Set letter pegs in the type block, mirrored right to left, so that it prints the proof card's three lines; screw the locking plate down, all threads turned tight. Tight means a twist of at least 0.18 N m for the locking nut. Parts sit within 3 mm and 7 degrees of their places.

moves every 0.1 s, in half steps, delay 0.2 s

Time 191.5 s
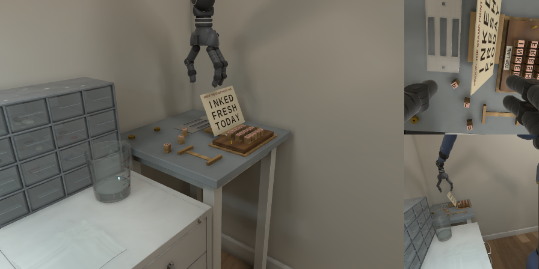C521 R496553517501600500578499438089t500443677i515555678m485555678e516400420

R422566545e477606556
R465590545501502502500e488614561
R504604536e497608557
R537598519e505588547
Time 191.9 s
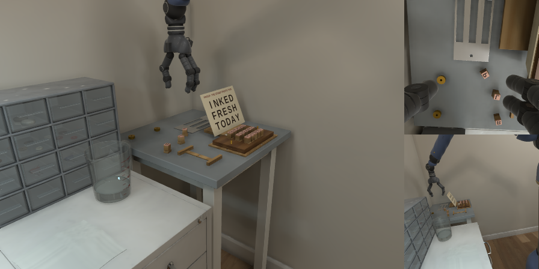C521 R474561523501600499578499438089t500443677i515555678m485555678e510414426

R548584507e511570538
R540564500e507558529
R526548500501500502500e503552522
R513526498
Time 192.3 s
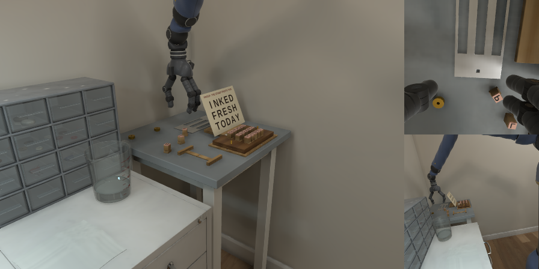C521 R477582529501600499578499437089t500443677i515555678m485555678e510429434

hold
hold
hold
hold
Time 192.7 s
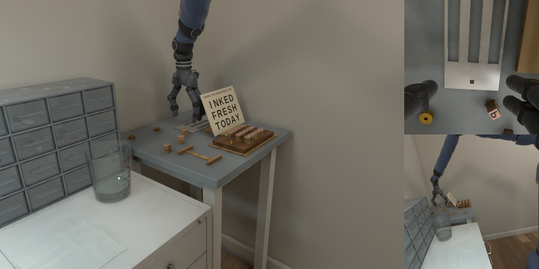C521 R481590529500600499578500437089t500443677i515555678m485555678e510434436

R502524499
R503548498
R503554498500498500500
R503538501
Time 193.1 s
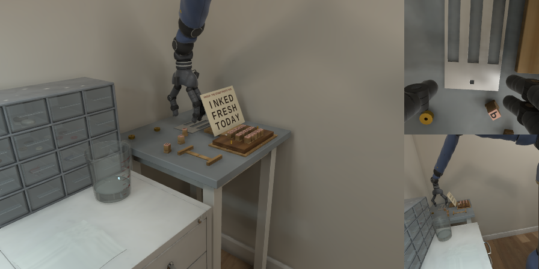C521 R481591529500600500578500437089t500443677i515555678m485555678e510435437

R503518498
hold
hold
R502498499
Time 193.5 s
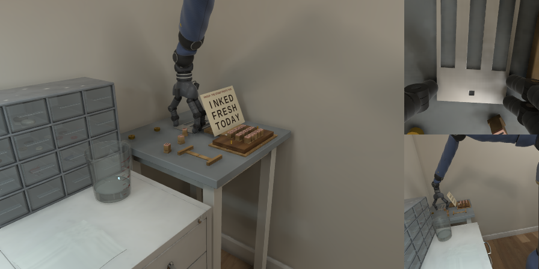C521 R481600528500600499578499438089t500443677i515555678m485555678e510442439

hold
hold
R502500499
hold
hold
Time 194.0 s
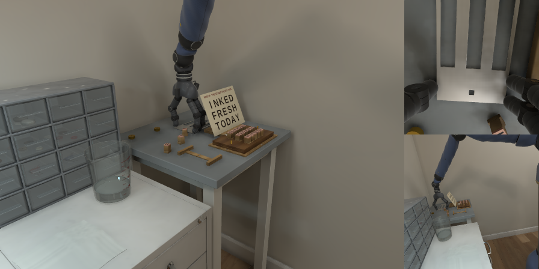C521 R481600528500600499578499438090t500443677i515555678m485556678e510442439

Rt500505500i500495500m500495500
hold
Rt500505500i500495500
Rt500499500i500495500m500495500
Ri500495500m500495500
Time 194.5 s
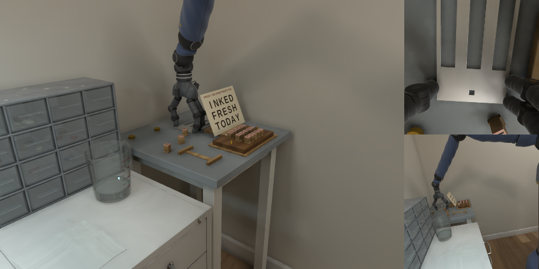C521 R481600528500600499578499438086t500446677i515553678m485554678e510442439

Ri500495500m500495500
Ri500495500m500495500
Ri500495500m500495500
Ri500499500m500495500
Rm500495500
Rt500501500m500499500
Rt500512499i500491499m500492499
Rt500523497i500483498m500483498
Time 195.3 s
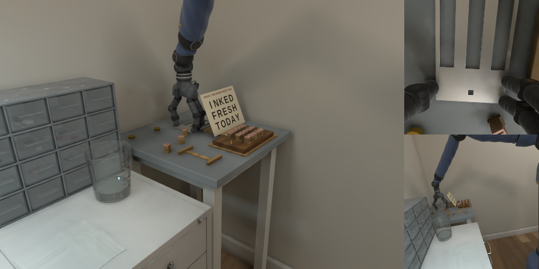C521 R481600528501600499578499438082t500445677i515549678m485549678e510442439

Rt500529495i500477497m500477497
hold
hold
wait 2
R502496499
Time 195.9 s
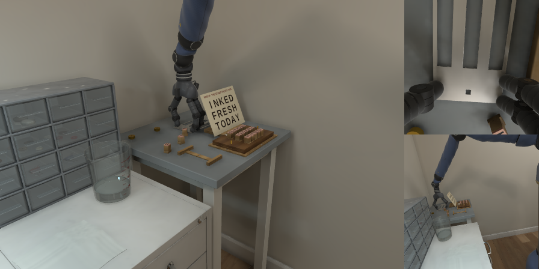C521 R481600528501600499578499438072t500451676i515545678m485545678e510442439

R502490499
R502480499
R501470497
R495454496
R486438493
R467424486
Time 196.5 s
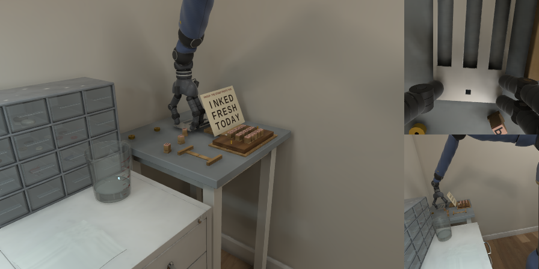C521 R480597528500600499578500438072t500451676i515545678m485545678e510438437

R453416476
R461408470
R482402466
R509402463
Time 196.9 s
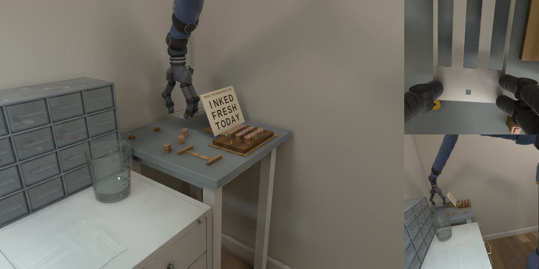C521 R474583526500600500578500438072t500451676i515545678m485545678e508429433

R527404461
R544414454
R557428448499500498500e506442462
R570450442e505450463
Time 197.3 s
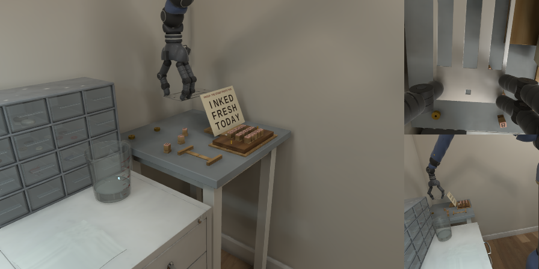C521 R475561517500600500578500438072t500451676i515545678m485545678e511406421

R578472437e510458472
R584494435
R584510435
R582522436
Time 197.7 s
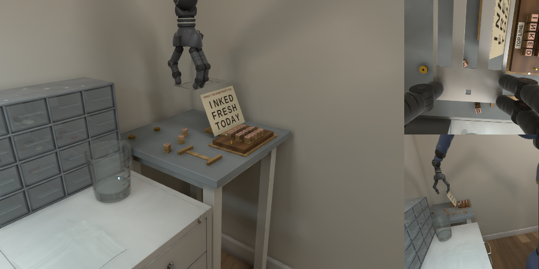C521 R487552506500600500578500438072t500451676i515545678m485545678e512395414

R579528438
R577538439
R576548445e493520514
R565562453
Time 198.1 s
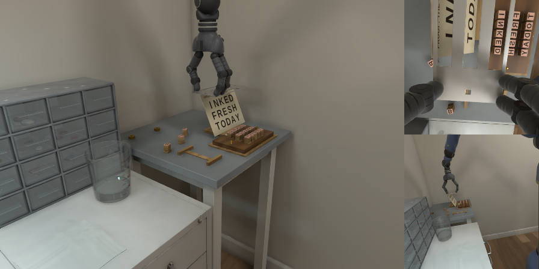C521 R504557493500600500578500438072t500451676i515545678m485545678e515389410

R554574462
R540584474
R531584482
R519572490
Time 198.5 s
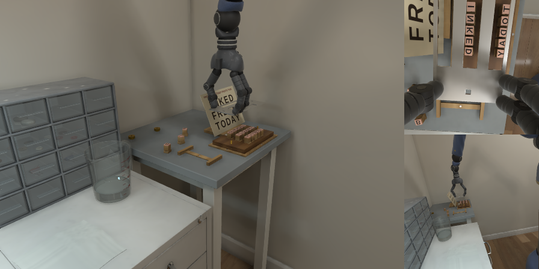C521 R518571483500600500578500438072t500451676i515545678m485545678e514393413

R512552492
R507524496
hold
hold
